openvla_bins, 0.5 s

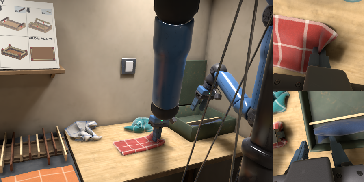R 317 88 1205, -33 82 47, 86 6 51, 51. L 100 243 1175, -15 97 21, 88 4 48, 5. Base. Camera 549, 5 -96 -26

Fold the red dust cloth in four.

128 128 128 128 128 128 138 118 99 114 137 133 112 0 128 128 128
